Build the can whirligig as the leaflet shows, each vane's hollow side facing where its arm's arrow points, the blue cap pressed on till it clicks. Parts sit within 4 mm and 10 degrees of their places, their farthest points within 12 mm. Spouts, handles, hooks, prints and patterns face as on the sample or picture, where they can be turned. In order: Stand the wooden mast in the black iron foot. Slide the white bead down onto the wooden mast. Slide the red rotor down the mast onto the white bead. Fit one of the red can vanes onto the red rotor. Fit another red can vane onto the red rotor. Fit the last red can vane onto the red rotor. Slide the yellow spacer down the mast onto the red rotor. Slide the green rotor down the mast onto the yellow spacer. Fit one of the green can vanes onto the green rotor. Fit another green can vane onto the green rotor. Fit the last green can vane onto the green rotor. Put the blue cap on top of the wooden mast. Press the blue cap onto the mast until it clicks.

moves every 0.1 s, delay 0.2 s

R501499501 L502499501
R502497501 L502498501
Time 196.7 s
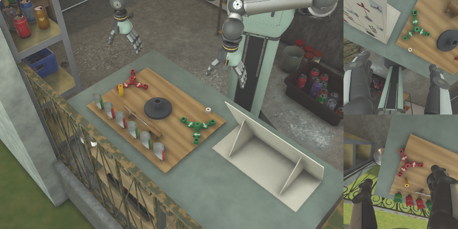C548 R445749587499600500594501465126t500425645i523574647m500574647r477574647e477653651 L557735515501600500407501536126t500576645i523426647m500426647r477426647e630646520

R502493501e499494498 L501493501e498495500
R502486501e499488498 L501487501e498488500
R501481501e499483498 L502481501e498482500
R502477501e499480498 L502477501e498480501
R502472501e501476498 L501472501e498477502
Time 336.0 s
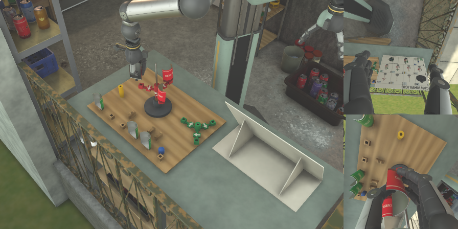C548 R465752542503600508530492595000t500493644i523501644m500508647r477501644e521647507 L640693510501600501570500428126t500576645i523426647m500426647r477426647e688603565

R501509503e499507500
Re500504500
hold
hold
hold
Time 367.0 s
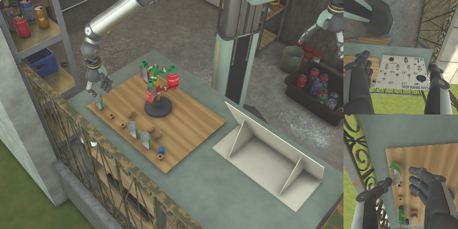C548 R419775535500600500570500571035t500473645i523525647m500526647r477525647e482655542 L640693510501600500570500428126t500576645i523426647m500426647r477426647e689603565

R500523502500500501500t500504500i500495500m500495500r500494500e490512521
R500521501t500504500i500495500m500495500r500494500
R501517501t500504500i500495500m500495500r500494500
R502511502t500504500i500495500m500495500r500494500
R502507502t500504501i500495500m500495500r500494500
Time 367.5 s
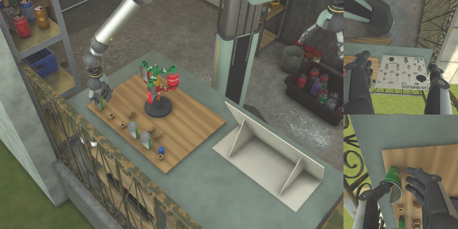C548 R419788535500600500570500571023t500478645i523518647m500519647r477516647e476660552 L640693510501600500570500428126t500576645i523426647m500426647r477426647e689602565

R501502502t500504501i500495500m500495500r500494500
Rt500505500i500495500m500495500r500494500
Rt500506500i500495500m500495500r500494500
Rt500506500i500494500m500495500
Rt500506500i500494500m500495500
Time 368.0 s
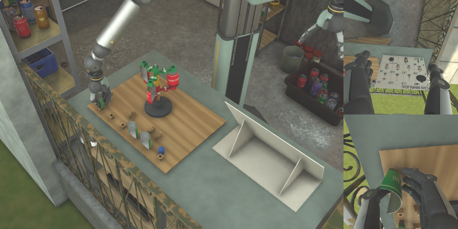C548 R419792535499600500570500571011t500483645i523512647m500512647r477509647e475664557 L640693510501600500570500428126t500576645i523426647m500426647r477426647e689602565

Rt500506500m500495500
Rt500506500m500499500
Rt500503499i500498499m500498499r500497499
Rt500506496i500497498m500495497r500495498
Rt500509494i500495497m500492496r500494497
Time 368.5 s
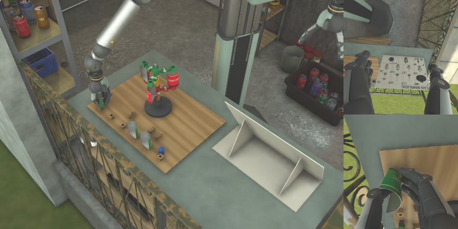C548 R419792535499600500570501571000t500491646i523504647m500508648r477504647e475664557 L640693510501600500570500428126t500576645i523426647m500426647r477426647e689602565

Rt500508495i500496498
Rt500508496i500497499m500491497r500496499
R502497502
R503496502
Rr500498499
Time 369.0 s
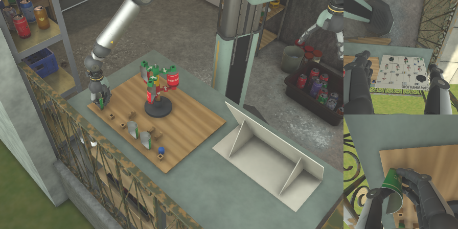C548 R420792535499600500570500571000t500493644i523500644m500508647r477499645e475664557 L640693510501600500570500428126t500576645i523426647m500426647r477426647e689602565

hold
hold
R501492502
R502486502
R505482502
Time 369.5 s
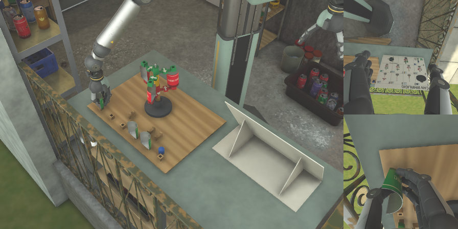C548 R420791535499600500570501571000t500492644i523500644m500507647r477498645e475663556 L640693510501600500570500428126t500576645i523426647m500426647r477426647e689602565

R509479502e508483480 Le496501498
R518472502e512474474 Le496501498
R526466502500499499500
R531461505501495499500
R534459505501491499500
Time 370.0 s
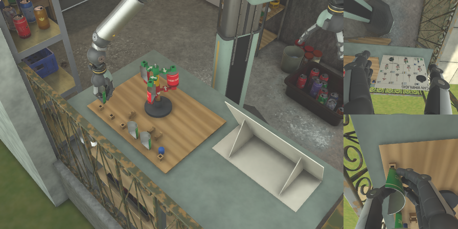C548 R425780535499600500570501571000t500492644i523500645m500507647r477498645e480653545 L640693510501600501570500428126t500576645i523426647m500426647r477426647e688603565

R534458506501487499500
R533459507501485498500
R533460507501484498500
R534460507501483498500
R535459508502483499500t500507497i500498499m500491496
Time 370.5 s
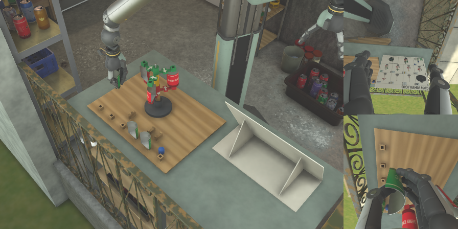C548 R441760537500600501556499583000t500492644i523500645m500507647r477498645e496635527 L640693510501600501570500428126t500576645i523426647m500426647r477426647e689602565

R535460508502484499500
R535461508501484498500
R536462509501484498500
R538465510502484499500e541480490
R541467509502484499500
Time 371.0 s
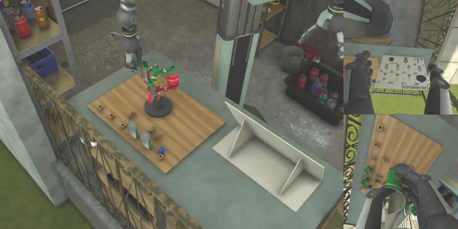C548 R460738541501600503528497596000t500492644i523500644m500507647r477498645e516621516 L640693510501600501570500428126t500576645i523426647m500426647r477426647e688602565

R545473508502484499500
R548479507502484499500e550496489
R551490504502484499500e551503489
R550502501502484499500
R541514499501487499500
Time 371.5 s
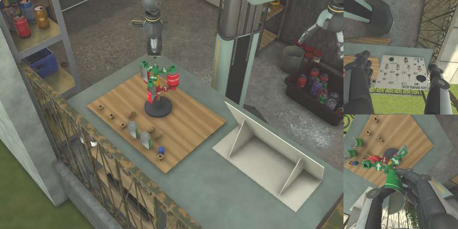C548 R486721545500600507495493600000t500492644i523500644m500507647r477498645e542613510 L640693510501600500570500428126t500576645i523426647m500426647r477426647e688602565

R528521499501490499500
R515520500501494499500
R505514501
R500507502
R500502502499500500500
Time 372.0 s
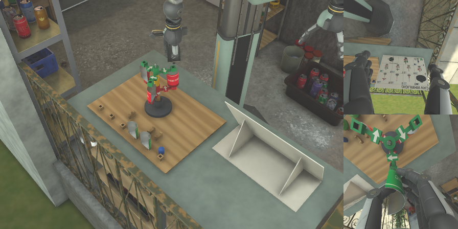C548 R503729544499600509476491597000t500492644i523500644m500507647r477498645e558619506 L640693510501600500570500428126t500576645i523426647m500426647r477426647e688602564

hold
hold
Ri500497498r500499500
hold
hold
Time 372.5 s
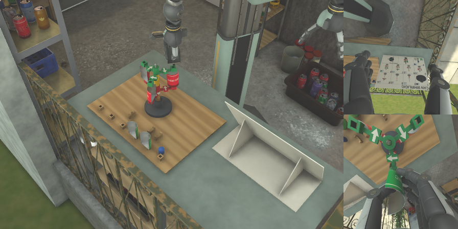C548 R502731544499600508475492597000t500492644i523500644m500507647r477498645e557621506 L640693510501600500570500428126t500576645i523426647m500426647r477426647e688602564

hold
hold
R500500501
hold
hold
R500499502
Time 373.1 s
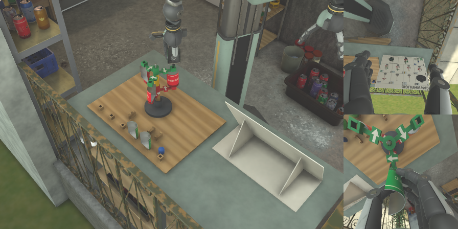C548 R502731543499600508476492597000t500492644i523499644m500507647r477498645e557621506 L640693510501600500570500428126t500576645i523426647m500426647r477426647e688602564

hold
hold
R500500501500498500500
R500501500500496500500
R499502500500495500500
R499503500500494499500
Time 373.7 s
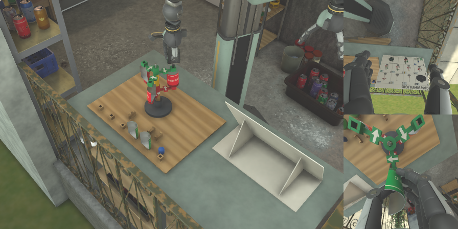C548 R502731543499600509474491596000t500492644i523499644m500507647r477498645e557621505 L640693510501600500570500428126t500576645i523426647m500426647r477426647e688602564

R500504501
R500504502500498500500
R502504502499499502500
R505503502499500504500t500506498i500499500m500491496r500499499
R507502502500500505500
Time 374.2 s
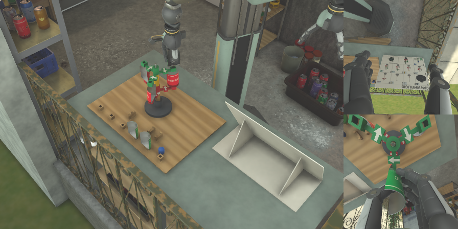C548 R501734543499600509467491594000t500492644i523499644m500507647r477498645e556623505 L640693510501600500570500428126t500576645i523426647m500426647r477426647e688602564

R508503502501500505500
R506504502504500505500
R504504500509501506500
R503504499513501506500i500497499m500490496
R503504499515501506500
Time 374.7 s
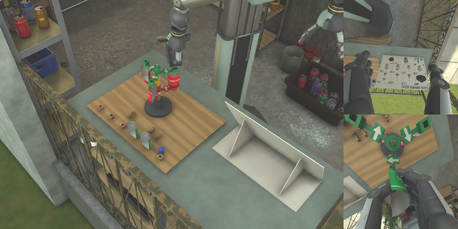C548 R504736543490599513468485594000t500492644i523500644m500507647r477498645e566627504 L640693510501600500570500428126t500576645i523426647m500426647r477426647e688602564

R502505499515501506500
R501505500514501505500
R500505501511501503500
R500506501507500502500
R500507501503500501500
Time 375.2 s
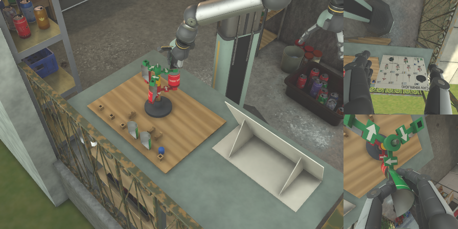C548 R505738542480590538473458587000t500492644i523500645m500507647r477498645e584637505 L640693510501600500570500428126t500576645i523426647m500426647r477426647e688602564

R501508501
R500511502i500495497m500487494r500497499
R500513502t500506497i500498499m500491496r500498499
R500515501e495507498
R499515501
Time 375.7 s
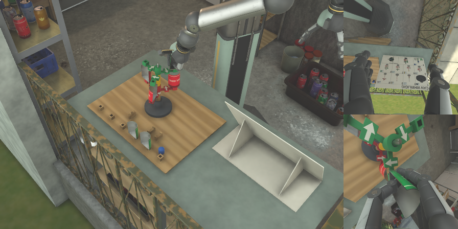C548 R505740542478588541474454585000t500497641i523501645m500510648r477499645e586641505 L640693510501600500570500428126t500576645i523426647m500426647r477426647e688602564

R499514502
hold
R498508503
R498504503
R498501503502501499500
